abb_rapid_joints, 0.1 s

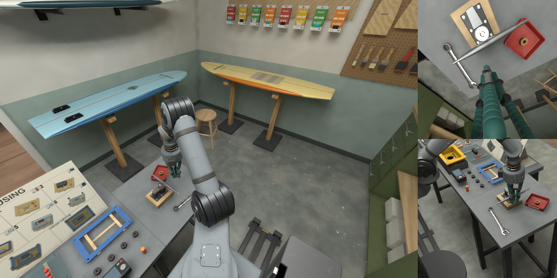R joints 57 -32 42 104 -10 40 -139, 492 -288 109, 1 0 -100, 97 23 1, 16. Torso joints 827. Base. Camera -10 99 852, 46 -63 -63, -81 -59 0
MoveAbsJ [56.8,-32.3,41.6,103.8,-9.6,39.8,-138.7], vmax, fine, tool0;
g_MoveTo 15.7;
Set_torso [826.8];
Set_base [0.0,0.0,0.0];

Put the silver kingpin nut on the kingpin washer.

MoveAbsJ [53.4,-34.7,37.8,104.6,-11.3,43.5,-140.3], vmax, fine, tool0;
g_MoveTo 7.6;
